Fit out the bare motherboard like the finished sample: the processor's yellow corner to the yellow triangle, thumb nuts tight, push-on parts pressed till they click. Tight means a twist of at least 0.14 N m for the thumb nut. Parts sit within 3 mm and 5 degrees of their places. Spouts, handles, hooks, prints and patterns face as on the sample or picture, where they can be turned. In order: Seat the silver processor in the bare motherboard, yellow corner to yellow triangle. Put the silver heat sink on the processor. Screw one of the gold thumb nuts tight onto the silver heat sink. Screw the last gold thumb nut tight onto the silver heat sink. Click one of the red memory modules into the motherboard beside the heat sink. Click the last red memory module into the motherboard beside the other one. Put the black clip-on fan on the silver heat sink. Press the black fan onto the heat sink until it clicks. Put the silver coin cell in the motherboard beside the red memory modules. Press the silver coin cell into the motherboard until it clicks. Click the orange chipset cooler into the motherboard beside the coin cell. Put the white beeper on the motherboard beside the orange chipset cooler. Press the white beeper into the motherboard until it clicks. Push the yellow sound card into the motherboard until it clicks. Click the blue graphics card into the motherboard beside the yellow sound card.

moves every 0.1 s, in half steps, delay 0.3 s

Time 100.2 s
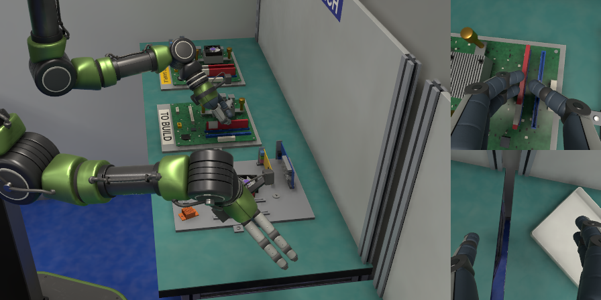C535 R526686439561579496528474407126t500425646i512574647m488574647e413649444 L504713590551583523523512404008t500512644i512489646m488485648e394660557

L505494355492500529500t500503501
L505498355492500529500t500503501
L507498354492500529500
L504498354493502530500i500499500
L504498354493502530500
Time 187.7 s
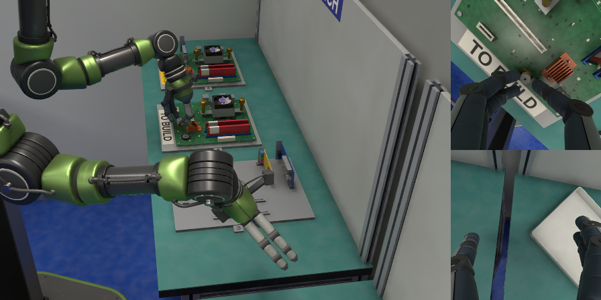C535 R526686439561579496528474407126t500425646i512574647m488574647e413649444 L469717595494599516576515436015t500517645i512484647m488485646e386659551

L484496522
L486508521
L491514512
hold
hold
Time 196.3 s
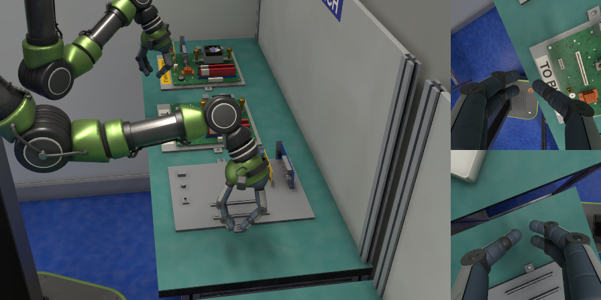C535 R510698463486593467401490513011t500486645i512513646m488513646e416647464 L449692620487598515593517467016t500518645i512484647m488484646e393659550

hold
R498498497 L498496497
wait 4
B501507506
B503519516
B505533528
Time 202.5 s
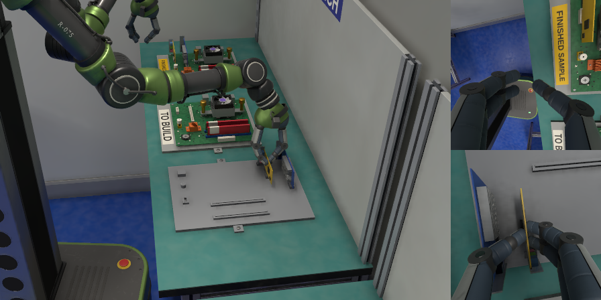C535 R532715544495593465401490487000t500494644i512507646m488507646e442646521 L433691679484598511598517492016t500518645i512484647m488484646e396659597

R423444584
R410462599
R403476607
R400486609
R400492609
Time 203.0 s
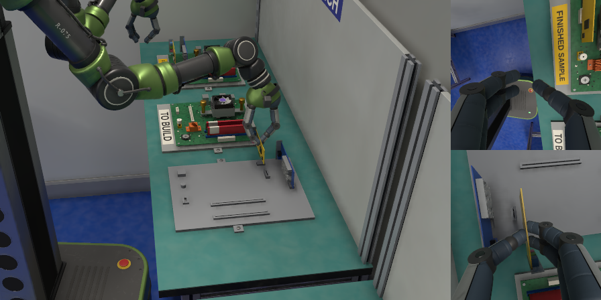C535 R525703552495594465401490487000t500495644i512507646m488507646e437648523 L433691679484598511598517492016t500518645i512484647m488484646e396659597

R400496609
R401498611
R399498612
R398500610
R398500610
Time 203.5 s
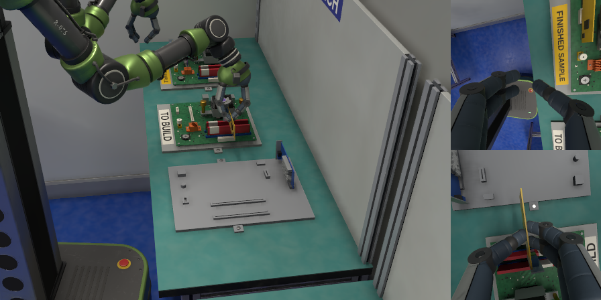C535 R505700574495593465401490487000t500495644i512507646m488507646e430649530 L433691679484598511598517492016t500518645i512484647m488484646e396659597

R398502610
R400506609
R401510608
R408520603
R418530590
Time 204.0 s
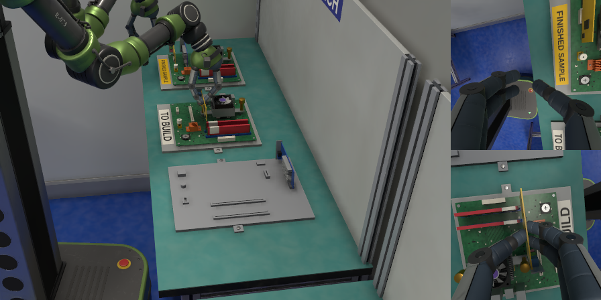C535 R486700597495593464401490487000t500495644i512507646m488507646e425645541 L433691679484598511598517492016t500518645i512484647m488484646e396659597

R440538566
R460538540t500525484i500477487m500477487
R477528520
R489516506
hold
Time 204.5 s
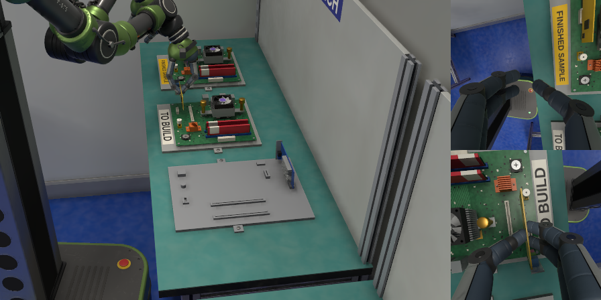C535 R470704616495593464401490487000t500495644i512507646m488507646e422637555 L433691679484598511598517492016t500518645i512484647m488484646e396659597

hold
hold
R499504496505502504500
R501508494510504507500
R501512494513504507500
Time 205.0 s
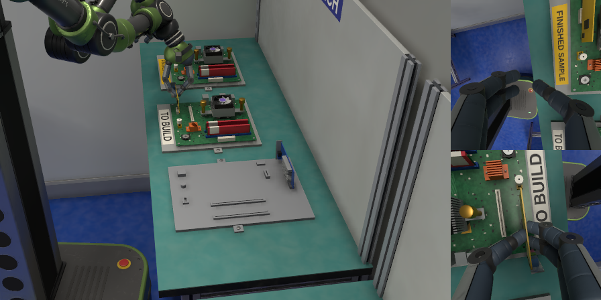C535 R466709619495593465401490487000t500495644i512507646m488507646e421634558 L433691679484598511598517492016t500518645i512484647m488484646e396659597

R501510494512502506500
R500508493510500503500
R500504493
R500502493500500500500
R500500493496500498500
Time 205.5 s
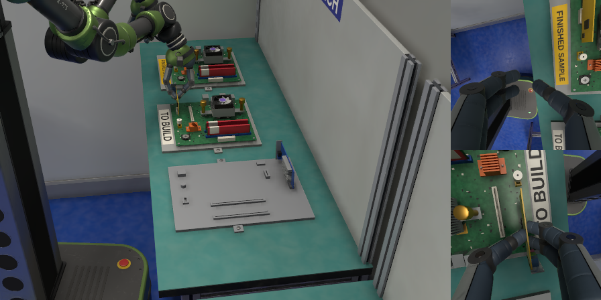C535 R467711619491595471402487488000t500495644i512507646m488507646e422637556 L433691679484598511598517492016t500518645i512484647m488484646e396659597

R498504497490500497500
R497504502488500497500
R496508505489500498500
R497510502
R496516498
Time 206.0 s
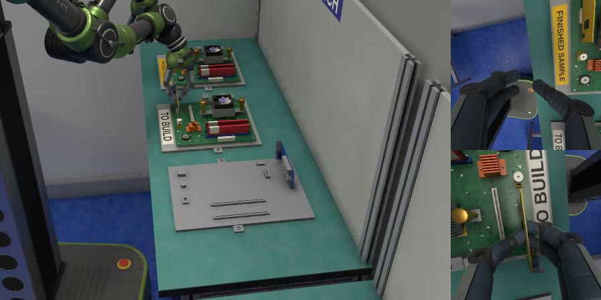C535 R467711618491595470402487488000t500495644i512507646m488507646e422637555 L433691679484598511598517492016t500518645i512484647m488484646e396659597

R494522492
R493528490
R493530488
R493530488t500526483i500478488m500478488
hold
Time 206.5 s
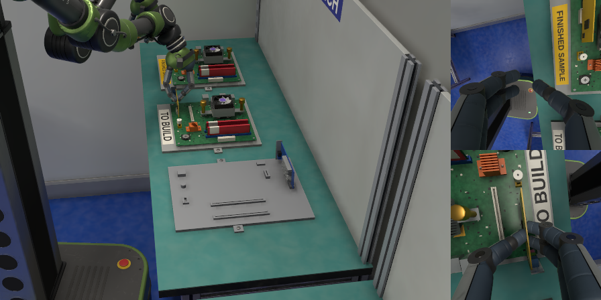C535 R466713619492594466401488489000t500495644i512507645m488507646e423633560 L433691679484598511598517492016t500518645i512484647m488484646e396659597

R494524489
R494516492
R496506495
R499496498
R499494498
hold
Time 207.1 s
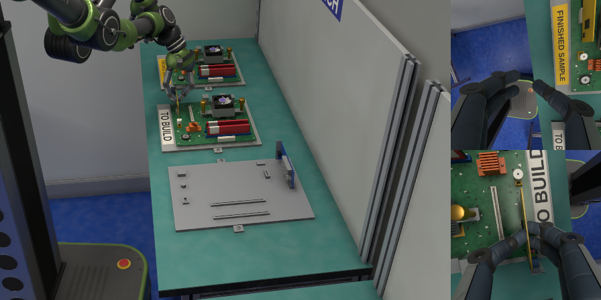C535 R467713619492594466401488489000t500495643i512507645m488507645e423632560 L433691679484598511598517492016t500518645i512484647m488484646e396659597

hold
hold
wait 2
Rt500520488i500483492m500483492
Rt500507497i500494498m500494498
Rt500499500i500501500m500501500
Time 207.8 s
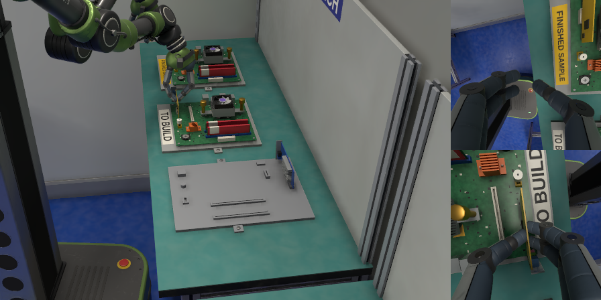C535 R467713619492593465401487489000t500495643i512507646m488507646e423633560 L433691679484598511598517492016t500518645i512484647m488484646e396659597

Rt500498500i500502500m500502500
Rt500497499i500503499m500503499
R499496498t500497499i500504499m500504499
R498482497t500490501i500508500m500508500
R501464494t500490502i500507501
R516448478500500497500
R536440458t500496501i500503501m500503501
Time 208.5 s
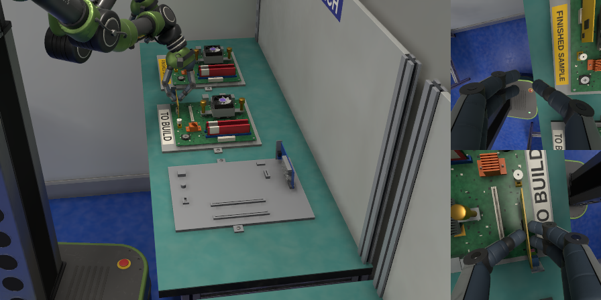C535 R467712619492593466401487489004t500490643i512512645m488512645e423633560 L433691679484598511598517492016t500518645i512484647m488484646e396659597

R559448432499500496500
R577458413499498496500
R590472401t500499500
R597482396499500496500
R598490395
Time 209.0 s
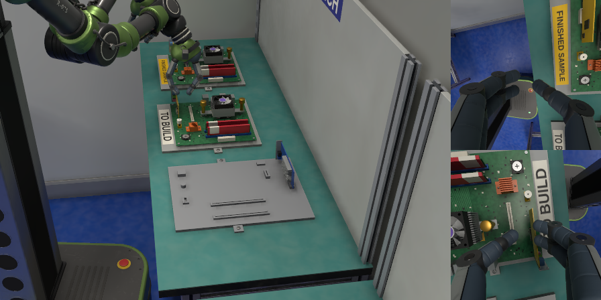C535 R473703613493594466401489489020t500481645i512518647m488518647e423638553 L433691679484598511598517492016t500518645i512484647m488484646e396659597

R598494395499500496500
R597498393499498496500
R599498392
R600498394501498494500
R600498394
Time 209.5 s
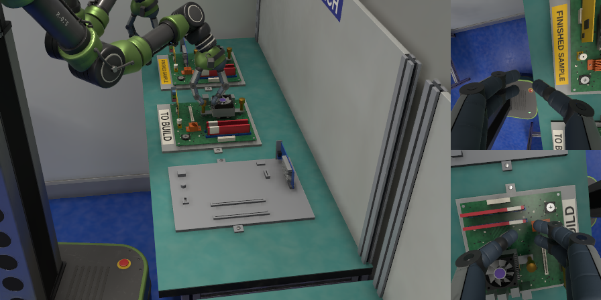C535 R493700593495594466401491489021t500480645i512518647m488518647e427645540 L433691679484598511598517492016t500518645i512484647m488484646e396659597

R598498395501500494500
R598498395
R598498395499500496500
R600500394499498496500
R600502394
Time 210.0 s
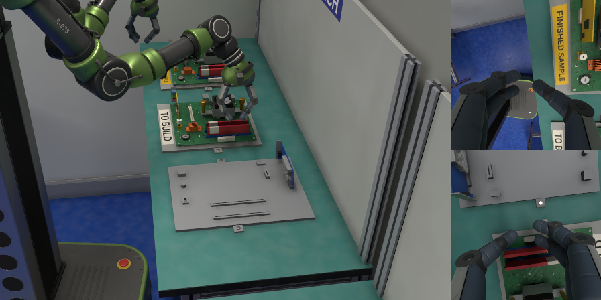C535 R513700572498594466401493488021t500480645i512518647m488518647e432648531 L433691679484598511598517492016t500518645i512484647m488484646e396659597

R598504395499498496500
R590510401
R582514410501500494500
R562520430
R542524450
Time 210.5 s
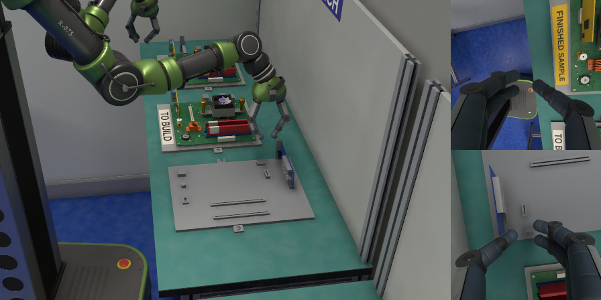C535 R533701551500594466401495487021t500480645i512518647m488518647e440646524 L433691679484598511598517492016t500518645i512484647m488484646e396659597

R524518472500498497500
hold
hold
hold
hold
